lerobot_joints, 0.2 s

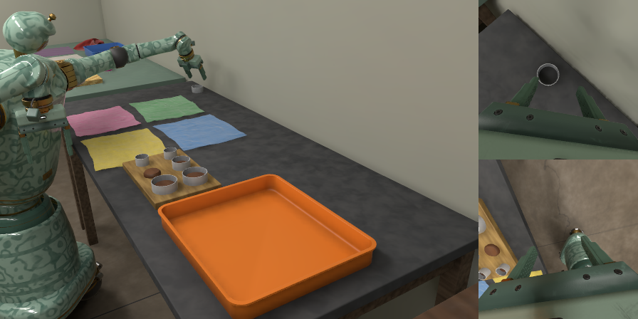R joints 153 74 -106 123 -116 132 -126, 432 -340 164, 0 -1 -100, -80 -61 0, 86. L joints 116 77 -86 53 -144 93 -161, 530 777 87, 17 46 -87, 93 -36 -1, 74. Torso joints 124. Base. Camera 1096 -1289 606, -16 90 -41, 99 16 -4
{"right_j1.pos": 152.7, "right_j2.pos": 74.2, "right_j3.pos": -105.8, "right_j4.pos": 123.0, "right_j5.pos": -115.6, "right_j6.pos": 132.3, "right_j7.pos": -125.6, "right_grip.pos": 78, "left_j1.pos": 116.0, "left_j2.pos": 76.7, "left_j3.pos": -86.2, "left_j4.pos": 53.2, "left_j5.pos": -143.5, "left_j6.pos": 92.6, "left_j7.pos": -161.4, "left_grip.pos": 67, "t1.pos": 124.5, "forward.pos": 0.0, "left.pos": 0.0, "turn_left.pos": 0.0}

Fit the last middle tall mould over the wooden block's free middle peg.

{"right_j1.pos": 152.7, "right_j2.pos": 74.2, "right_j3.pos": -105.8, "right_j4.pos": 123.0, "right_j5.pos": -115.6, "right_j6.pos": 132.3, "right_j7.pos": -125.6, "right_grip.pos": 78, "left_j1.pos": 113.5, "left_j2.pos": 74.9, "left_j3.pos": -85.4, "left_j4.pos": 44.9, "left_j5.pos": -140.8, "left_j6.pos": 87.6, "left_j7.pos": -162.4, "left_grip.pos": 67, "t1.pos": 124.5, "forward.pos": 0.0, "left.pos": 0.1, "turn_left.pos": 0.0}
